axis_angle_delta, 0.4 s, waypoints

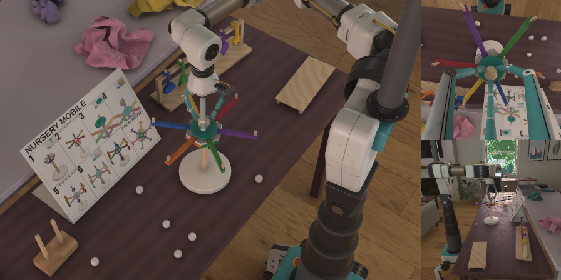R 442 -17 259, -1 0 -100, 53 85 0, 28, tips 0 -20 200, 17 10 200, -19 10 200. Base. Camera -123 904 1574, 31 -52 -79, -86 -50 -1

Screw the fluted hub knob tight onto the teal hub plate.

position: 0.0 0.0 -0.1; rotation: -0.01 0.00 -1.00 45.9; gripper: 1.1; thumb: 0.0 0.7 -0.2; index: -0.5 -0.3 -0.2; middle: 0.5 -0.4 -0.2
base: 0.0 -0.1 0.0
